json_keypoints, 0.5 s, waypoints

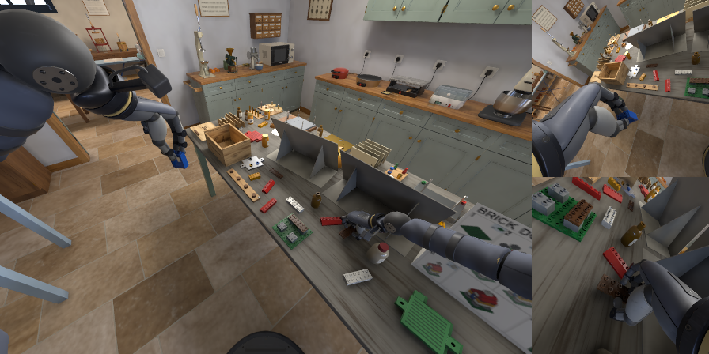R 525 -353 30, -1 0 -100, 90 43 -1, 15, tips 17 25 107, 18 67 108, 7 43 66, -10 40 58, -21 40 53. L 463 202 481, 1 0 -100, -99 14 -1, 10, tips 15 -33 124, 24 -58 126, 6 -59 125, -10 -43 56, -22 -42 51. Base. Head 0 43. Camera 133 -1 710, 73 0 -68, 0 -100 0
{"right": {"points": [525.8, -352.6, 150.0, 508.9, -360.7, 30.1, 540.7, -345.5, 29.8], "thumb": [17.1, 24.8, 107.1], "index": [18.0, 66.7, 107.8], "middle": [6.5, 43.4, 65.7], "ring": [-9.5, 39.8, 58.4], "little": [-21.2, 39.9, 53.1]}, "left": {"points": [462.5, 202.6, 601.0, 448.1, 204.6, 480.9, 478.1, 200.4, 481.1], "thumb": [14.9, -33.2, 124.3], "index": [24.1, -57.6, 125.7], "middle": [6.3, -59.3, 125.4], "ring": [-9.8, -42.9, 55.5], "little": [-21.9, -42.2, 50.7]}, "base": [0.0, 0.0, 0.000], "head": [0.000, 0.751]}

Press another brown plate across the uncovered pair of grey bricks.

{"right": {"points": [525.2, -274.1, 218.0, 516.5, -272.5, 97.9, 536.7, -272.7, 98.1], "thumb": [18.0, 33.7, 104.1], "index": [19.3, 57.2, 103.9], "middle": [6.5, 44.5, 62.6], "ring": [-10.5, 41.3, 56.9], "little": [-21.0, 40.5, 52.2]}, "left": {"points": [462.4, 203.2, 601.0, 452.9, 204.4, 481.0, 472.7, 201.6, 481.1], "thumb": [17.8, -53.7, 117.4], "index": [21.6, -45.8, 121.1], "middle": [6.2, -51.1, 121.5], "ring": [-9.9, -43.1, 55.2], "little": [-21.5, -42.2, 50.7]}, "head": [0.002, 0.751]}
